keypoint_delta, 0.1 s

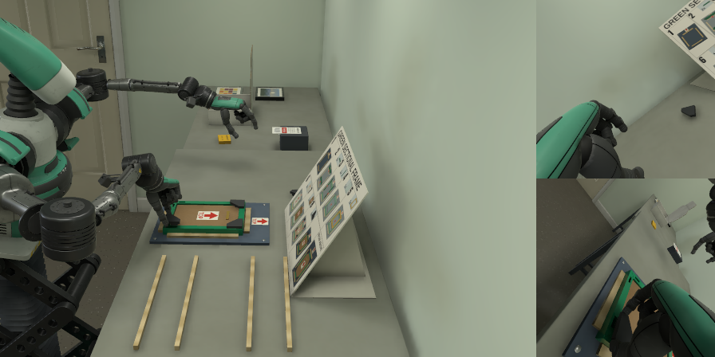R -258 707 1317, 26 97 0, 1 -1 100, 23, tips 15 20 124, 15 71 125, 7 45 63, -10 42 56, -22 42 51. L -64 597 1704, 46 88 -4, -88 47 7, 36, tips 15 -12 124, 15 -82 126, 6 -44 74, -10 -40 66, -21 -39 60. Base. Camera 760, 1 41 91, 100 -2 0

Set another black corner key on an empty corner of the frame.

R497505500503499517502498487t501518497i502482496m500500500r500500500l500500500 L500500500504498500496502501t499501500m500500500r500500500l500500500
